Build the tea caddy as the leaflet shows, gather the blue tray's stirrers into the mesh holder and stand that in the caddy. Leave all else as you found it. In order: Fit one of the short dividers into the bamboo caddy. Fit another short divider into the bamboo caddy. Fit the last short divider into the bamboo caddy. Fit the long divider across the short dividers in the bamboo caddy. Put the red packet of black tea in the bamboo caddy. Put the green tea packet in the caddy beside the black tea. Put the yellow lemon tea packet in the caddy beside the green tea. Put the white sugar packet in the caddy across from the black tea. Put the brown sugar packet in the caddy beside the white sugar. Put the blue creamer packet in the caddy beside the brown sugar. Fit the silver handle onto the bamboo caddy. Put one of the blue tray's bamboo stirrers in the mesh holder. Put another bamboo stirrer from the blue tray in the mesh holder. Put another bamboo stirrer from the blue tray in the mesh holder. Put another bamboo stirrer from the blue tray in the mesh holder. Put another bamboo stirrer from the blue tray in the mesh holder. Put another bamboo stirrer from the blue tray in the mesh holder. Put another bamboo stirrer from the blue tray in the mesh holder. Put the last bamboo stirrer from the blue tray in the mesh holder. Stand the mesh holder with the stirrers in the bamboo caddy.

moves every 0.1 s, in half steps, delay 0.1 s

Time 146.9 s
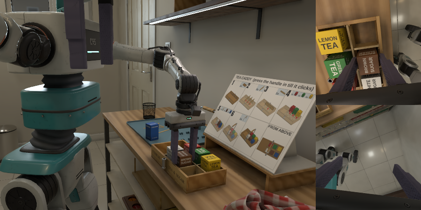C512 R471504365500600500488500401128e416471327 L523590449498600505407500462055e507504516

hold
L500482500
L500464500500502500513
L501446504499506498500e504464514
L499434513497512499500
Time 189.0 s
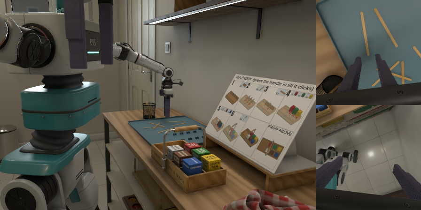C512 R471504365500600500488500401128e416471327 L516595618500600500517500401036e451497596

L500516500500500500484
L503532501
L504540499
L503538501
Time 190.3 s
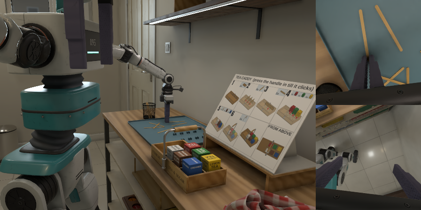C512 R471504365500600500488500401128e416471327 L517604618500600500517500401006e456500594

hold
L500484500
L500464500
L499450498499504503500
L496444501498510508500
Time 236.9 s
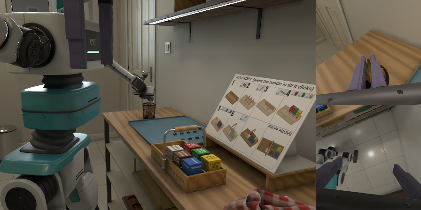C512 R471504365500600500488500401128e416471327 L492575654528549582595500468020e413496597

hold
hold
hold
L500484500500500500540
L500472500496498501540
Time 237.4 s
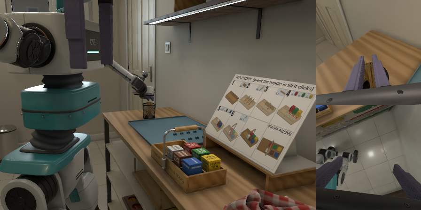C512 R471504365500600500488500401128e416471327 L492574654528550582595500468020e413496597

L496482498484496505540
L495494496472496509540
L497500495466494510540
L498500494466494510540
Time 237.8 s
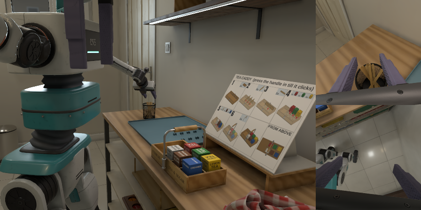C512 R471504365500600500488500401128e416471327 L491571653523563575596500471062e409494596

L499500491466494510540
L497500488465494509522
L496500486465494509500
L496502486465494509500
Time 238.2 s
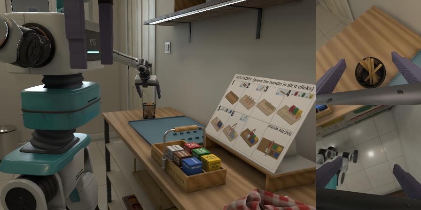C512 R471504365500600500488500401128e417471327 L490571651515581556597500476116e411492596

L497506485465494509500
L496510486467492508500
L496512486467492508500
L497512488466494506500
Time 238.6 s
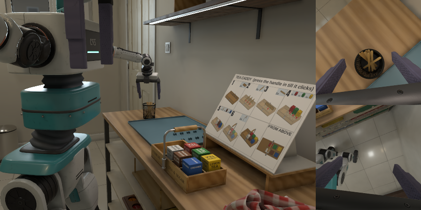C512 R471504365500600500488500401128e416471327 L489572648506594533598500481116e416492597

L498510489466494506500
L498510489466494506500
L498508489470494505500
L498506494478496503500
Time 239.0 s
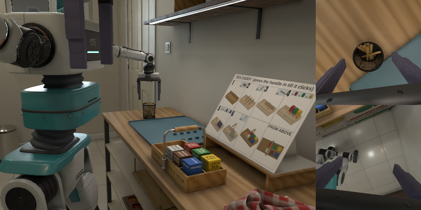C512 R471504365500600500488500401128e416471327 L489574646501600507599500485116e426494599

L498502497489498502500
L499500498
hold
hold
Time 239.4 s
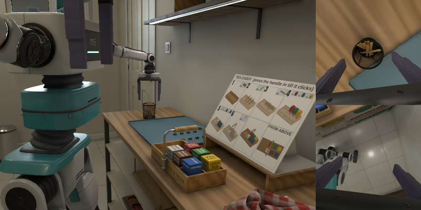C512 R471504365500600500488500401128e416471327 L489575645500600500599500487116e431494599

L499518503
L498534504
L498538504
L499536503
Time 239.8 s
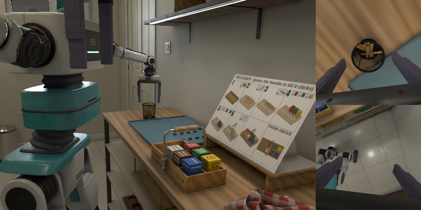C512 R471504365500600500488500401128e416471327 L488580645500600500599500487116e432494599

L502532499
L500526500
L498516501
hold
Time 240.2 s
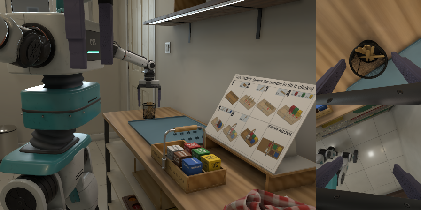C512 R471504365500600500488500401128e416471327 L488586645500600500599500487116e435495599

hold
L502500499499500498470
hold
L500500500500500500500
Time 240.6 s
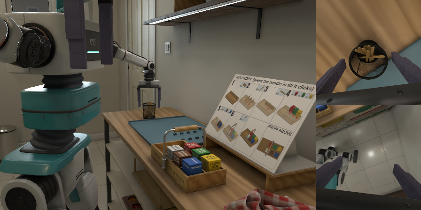C512 R471504365500600500488500401128e416471327 L489587645500600500599500487116e435495599

hold
hold
hold
hold
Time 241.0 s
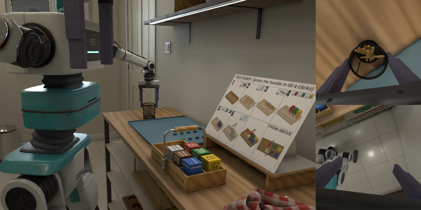C512 R471504365500600500488500401128e416471327 L488587645500600500599500487089e435495599

hold
L500482500
L500464500e483502499
L500446500500504500500e479504497
L503432493500508500500
